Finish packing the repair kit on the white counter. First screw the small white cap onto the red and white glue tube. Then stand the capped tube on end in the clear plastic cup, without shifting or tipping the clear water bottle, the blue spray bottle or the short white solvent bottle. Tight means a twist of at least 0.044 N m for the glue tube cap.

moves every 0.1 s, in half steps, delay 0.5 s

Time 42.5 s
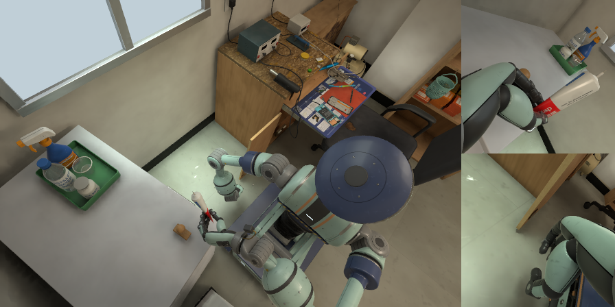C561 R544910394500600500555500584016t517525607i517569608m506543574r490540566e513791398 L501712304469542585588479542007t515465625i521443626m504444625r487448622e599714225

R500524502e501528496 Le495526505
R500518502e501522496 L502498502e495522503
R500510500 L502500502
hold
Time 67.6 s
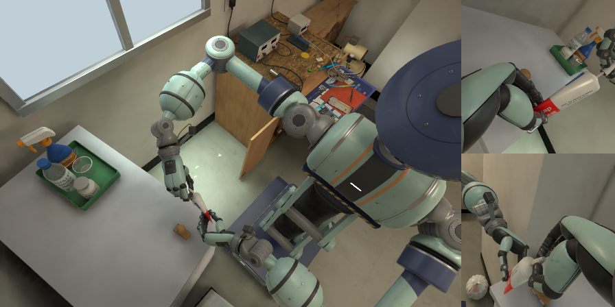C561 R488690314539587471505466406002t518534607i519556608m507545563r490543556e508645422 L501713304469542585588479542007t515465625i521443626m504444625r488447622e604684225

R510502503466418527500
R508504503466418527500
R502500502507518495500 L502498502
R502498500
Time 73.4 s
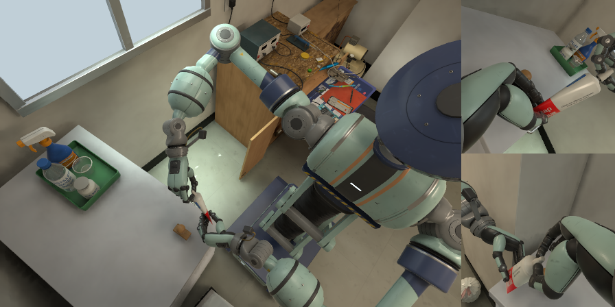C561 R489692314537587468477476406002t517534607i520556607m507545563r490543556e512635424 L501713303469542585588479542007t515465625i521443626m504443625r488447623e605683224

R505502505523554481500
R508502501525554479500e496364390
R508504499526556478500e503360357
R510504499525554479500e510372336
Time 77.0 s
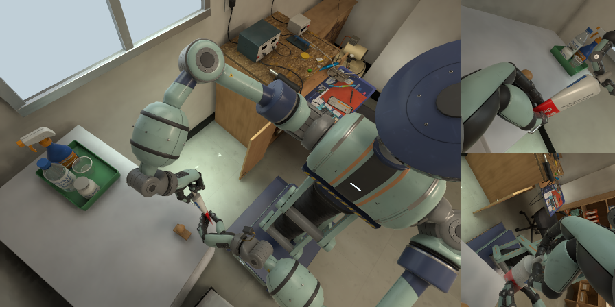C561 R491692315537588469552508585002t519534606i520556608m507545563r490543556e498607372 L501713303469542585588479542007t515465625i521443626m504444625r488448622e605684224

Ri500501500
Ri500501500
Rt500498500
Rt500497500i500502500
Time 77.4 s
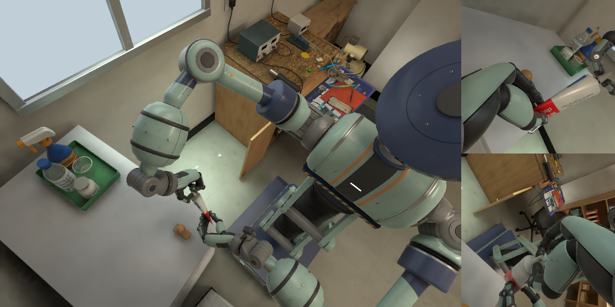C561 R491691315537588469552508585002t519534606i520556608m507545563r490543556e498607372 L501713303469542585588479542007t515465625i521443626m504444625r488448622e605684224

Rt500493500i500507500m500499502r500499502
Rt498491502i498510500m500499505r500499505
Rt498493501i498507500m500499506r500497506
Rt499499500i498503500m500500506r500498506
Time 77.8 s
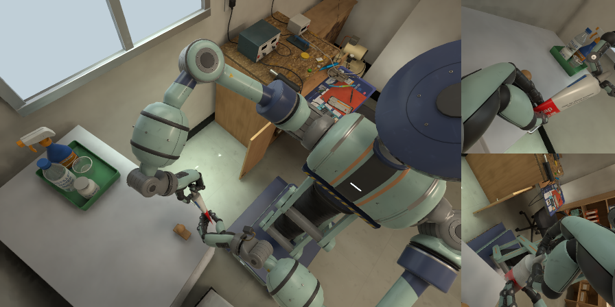C561 R491692315537587469552508585004t519533606i520557608m507545563r490543556e498607371 L501713303469542585588480542007t515465625i521443626m504444625r488448622e605683224

Rt500503499m500500506r500499505
Rt500504499i499500500m500500505r500500504
R501498504493484505500
R501498504482462513500m500500502
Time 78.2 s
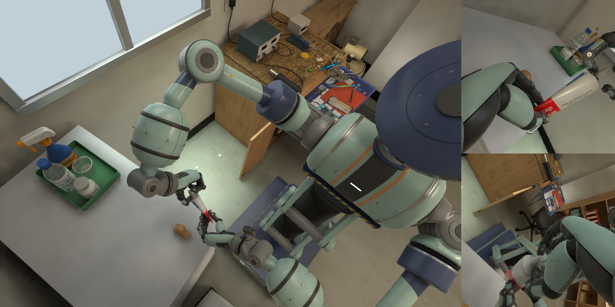C561 R491692314537587469552508585017t518524607i519566608m507544567r490541560e498607371 L501713303469542585588479542007t517465625i521443626m504444625r488449621e605683224

R503498505472440522500 Lt502481494m500500501r500501499
R503498507467424530500
R501498506463416533500
R499500506461412533500
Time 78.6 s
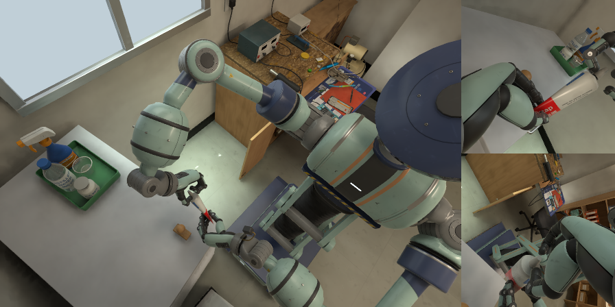C561 R491692315538587469548510587014t517527606i518566608m506544573r490540566e498607372 L501713303469542585588479542007t517465625i521443626m504444624r488449621e605683224

R499500506461412533500
R499498506463414533500e501530563
R499498506463416533500
R497498504461414533500
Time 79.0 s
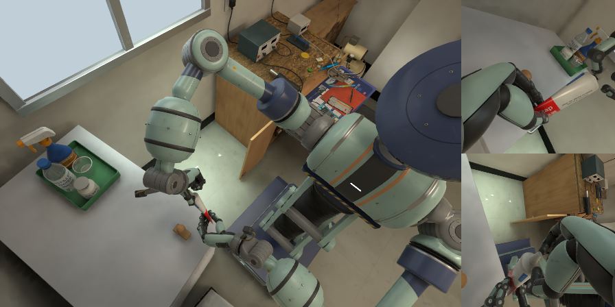C561 R491692315538587468493537593013t517527606i517566608m507544574r490540566e500604379 L501713303469542586588479542007t516465625i521442626m504444626r488448621e605683224

R497496506465422529500
R499496510472434526500
R500498514474442522500e504634557
R502498512479448519500
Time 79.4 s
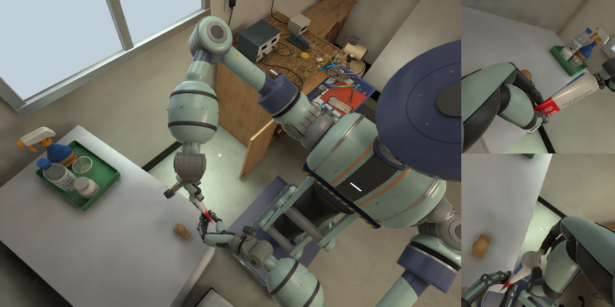C561 R491692315538587469431549553013t517527606i517566608m507544574r490540566e503612398 L501713303469542585588479542007t516465625i521442626m504444626r488448621e605683224

R503500509482456515500e508628515
R503500509482462513500e515576506 Lt501482494m500501499r500501500
R505502507484464512500e515540508
R504496503484462516500
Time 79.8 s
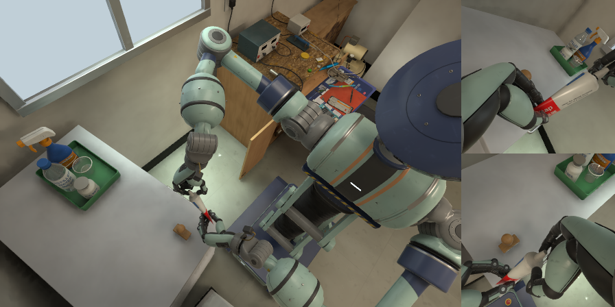C561 R490692315538587469408539498013t517527606i517566608m507544574r490540566e504641416 L501713303469542585588479542007t516465625i521442626m504444626r488448621e605683224

R504498503477450519500
R502498500472434524500
R500498500470428526500
R502496500468426528500
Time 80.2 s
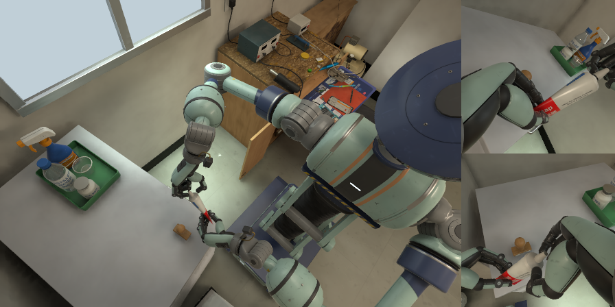C561 R490692315538587469410527465013t517527606i517566608m507544574r490540566e509670419 L501713303469542585588479542007t516465625i521442626m504444625r488448622e605683224

R502496502468426528500
R504498501468426528500e484532459
R504498501468424528500
R504498501465418529500
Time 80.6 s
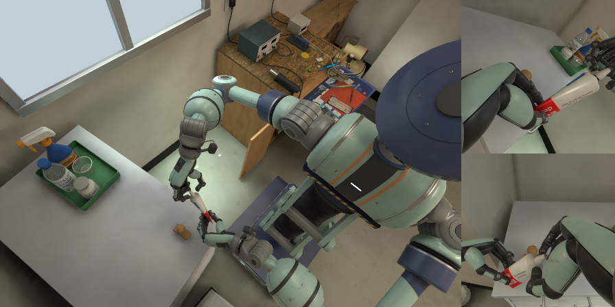C561 R489692314538587469432503426013t517527606i517566608m507544574r490540566e516685420 L501713303469542585588479542007t516465625i521442626m504444625r488447622e605683224

R504498501463414533500e453516422
R506498501461412533500
R506498501463412533500
R506498501463412533500e443486409
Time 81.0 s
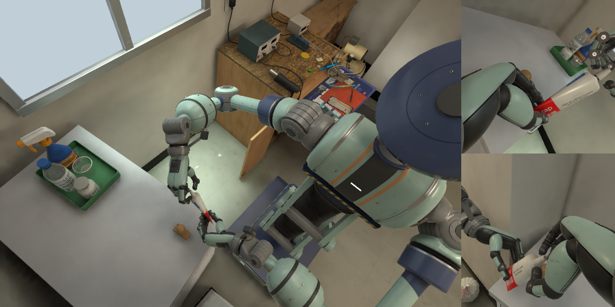C561 R489692314538587469484473405013t517527606i517566608m507544574r490540566e516693414 L501713303469542585588479542007t516465625i521442626m504444625r488447622e605683224

R508496501460412535500e440456426
R508496503460412535500e440438439
R507498505463412533500e447436437
R505500505470426528500e458446441
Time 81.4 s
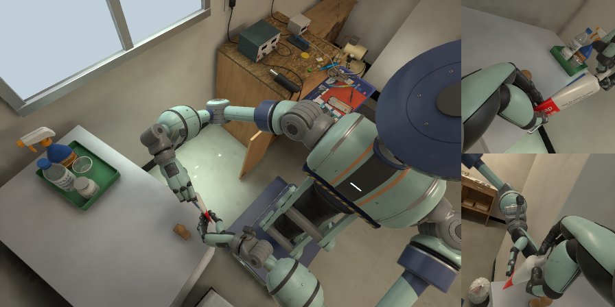C561 R490692313538587469551452428013t517527606i517566608m507544574r490540566e508695399 L501713303469542585588479542007t516465625i521442626m504444625r488447622e605683224

R504498503477444521500e466440459
R506500501479454517500e470436469
R506500503479456517500e474434472
R506500503479454517500e478434470
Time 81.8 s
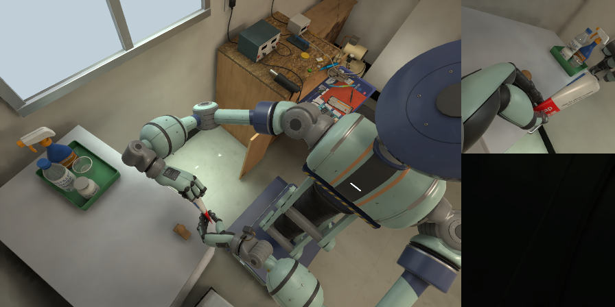C561 R491692313538587469590458492013t517527606i517566608m507544574r490540566e497684389 L501713303469542585588479542007t516465625i521442626m504444625r488447622e605684224

R506500503481454519500e481436467
R504498503481454517500e485446465
R503498505479452517500e487446466
R503500505477448521500e489454466
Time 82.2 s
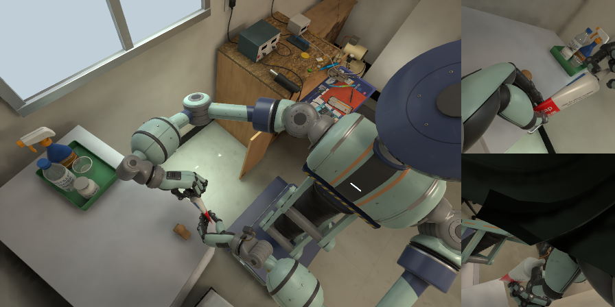C561 R491691314538587468590473533013t517527606i517566608m507544574r490540566e491668387 L501713303469542585588479542007t516465625i521442626m504444625r488447622e605684224

R503498505477448521500e491464468
R504498503486466512500
hold
R502500502
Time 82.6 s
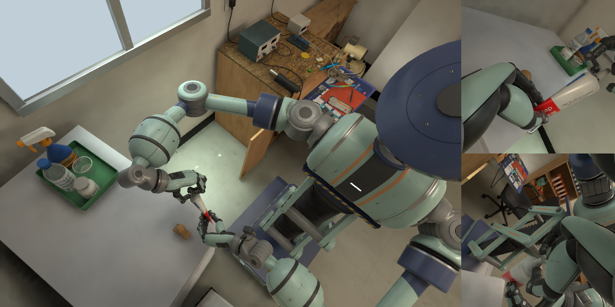C561 R491692314538587469575491566013t517527606i517566608m507544574r490540566e489655385 L501713303469542585588479542007t516465625i521442626m504444625r488447622e605684224

hold
Rt500502500i500498500
R502500502t500505500i500495500
R500500502
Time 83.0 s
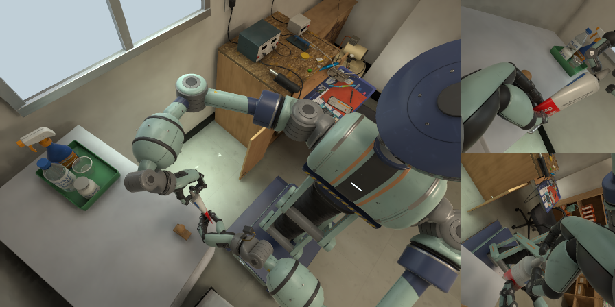C561 R491691314538587469556505583013t517527606i517566608m507544574r490540566e488650384 L501713303469542585588479542007t516465625i521442626m504444625r488447622e605683224

Ri501495500
Rt500502500i501495500
Ri501495500
Rt500502500i500495500
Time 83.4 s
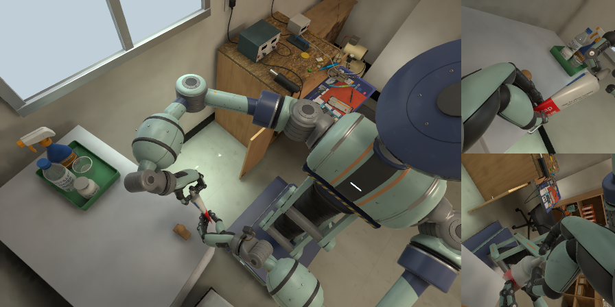C561 R491692314538587469556505582011t517529606i517565608m507544574r490540566e488650384 L501713303469542585588479542007t516465625i521442626m504444625r488447622e605683224

Rt500503500i500495500
Rt500500499i500499499
Rt501506497i501494496m500500498r500500499
R502498502502506498500t502512493i503489492m500500497r500500497
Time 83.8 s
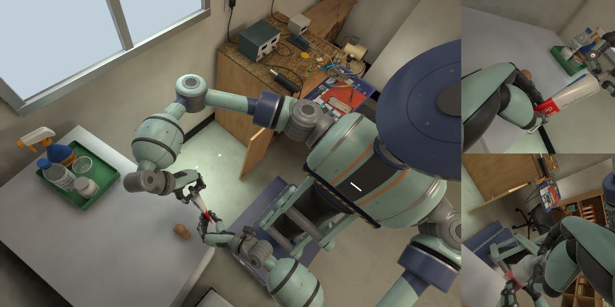C561 R491692314538587469556505582004t517532606i519558608m507544574r490540566e488650384 L501713303469542585588479542007t516465625i521443626m504444625r488447622e605683224

R502498500509524491500t502515492i503486491m500500497
R502498500519546483500m500500497r500500497e494504483
R502498500530568476500t502515492i503485491m500500497r500500497
R502498500535582471500m500500497 Lt501483494m500501500r501503499
R500498500537588467500m500500497r500500497
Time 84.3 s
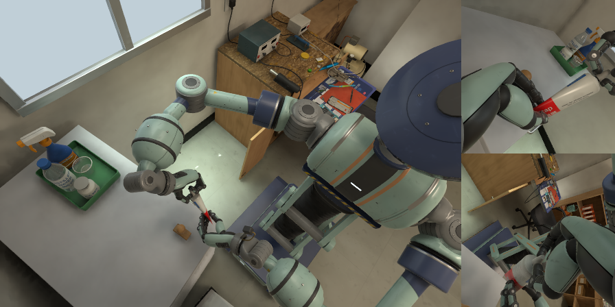C561 R491692314538587469558504581001t517534606i519556608m507544573r490540565e488650384 L501713303469542585588479542007t516465625i521442626m504444625r488447622e605683224

R500498502537590467500m500500497r500501497e506506525
R500498502537590467500
R500498502537588469500m500500497r500501498
R500500502537590467500
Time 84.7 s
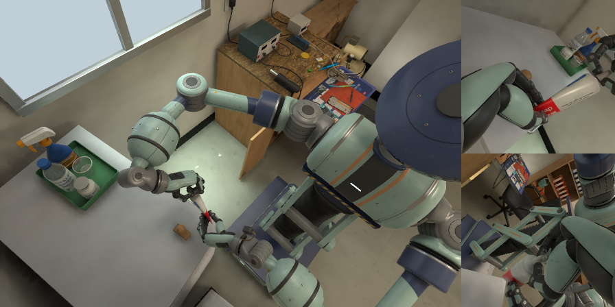C561 R491692314537587469587479545001t517534606i519556608m507544569r490540561e489651388 L501713303469542585588479542007t515465625i521443626m504444625r488447622e605683224

R500500502537590467500m500500497r500501498
R500500502537588469500
R501500504537586471500
R501498504534582473500
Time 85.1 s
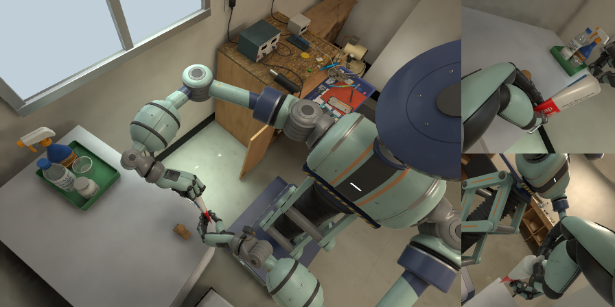C561 R490692313538587469585454474001t517534606i519556608m507544566r490541558e494652401 L501713303469542585588479542007t515465625i521443626m504443626r488447622e605683224

R501498504530576474500
R501500504528568476500
R501500504525560479500
R503498505523554483500
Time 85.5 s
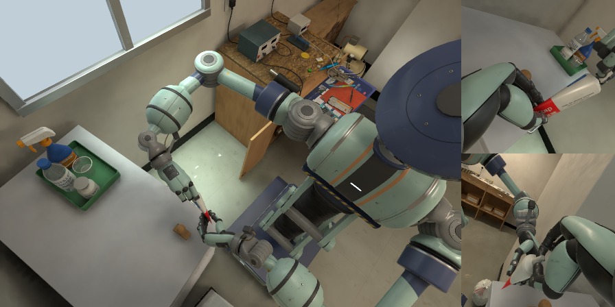C561 R489692313538587469535456418001t517534606i519556608m507544563r490542556e504651417 L501713303469542585588479542007t515465625i521443626m504443626r488447622e605683224

R504498503523554483500
R504498503521552481500e491486491 Le494490499
R503500505521548481500
R503500505523548481500
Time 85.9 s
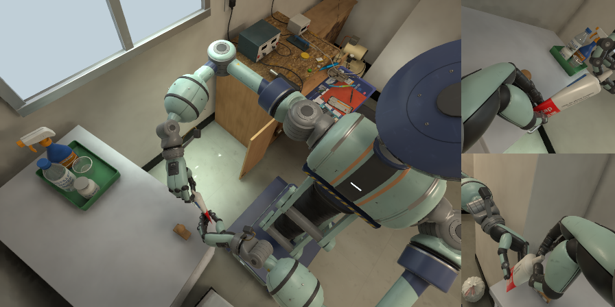C561 R489693314538587469481474405001t517534606i519556608m507544563r490542556e512649426 L501713303469542586588479542007t515465625i521443626m504443626r488447622e605683224

R503498505523552481500
R503500505523556479500
R501500504523558479500
R501500504528564478500
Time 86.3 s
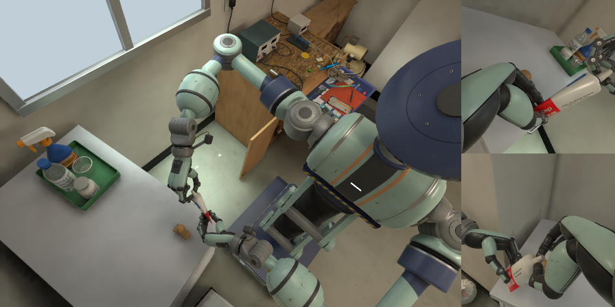C561 R489693314538587469444494417001t517534606i519556608m507544563r490542556e515645429 L501713303469542585588479542007t515465625i521443626m504443626r488447622e605684224

R503500505532574472500
R504500503534576473500
R504498503532570474500
R504498503523552479500
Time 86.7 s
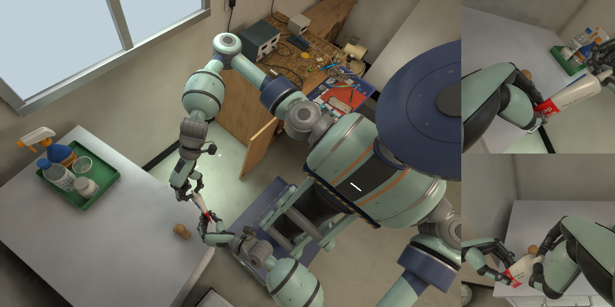C561 R489693315538587468417517447001t517534606i519556608m507544563r490542556e513645427 L501713303469542585588479542007t515465625i521443626m504443626r488447622e605684224

R504498503512526490500
hold
hold
hold
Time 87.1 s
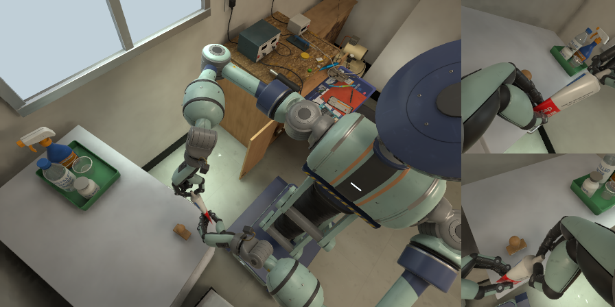C561 R490693315537587468408540503001t517534606i519556609m507544563r490542556e503650415 L501713303469542585588479542007t515465625i521443626m504444626r488447622e605684224

R502500502505510495500
R502500502509520491500
R504498501511524492500
R504498503511524492500
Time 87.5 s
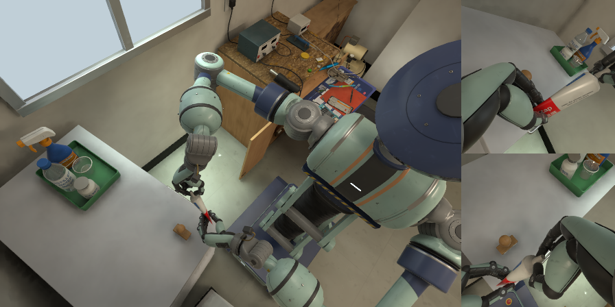C561 R490693315537587468411543515001t517534606i519556609m507544563r490542556e500651411 L501713303469542585588479542007t515465625i521443626m504444626r488447622e605684224

R504498503509524491500
R504498503509524491500e477508452
R504498503509524491500
R502498502509524491500
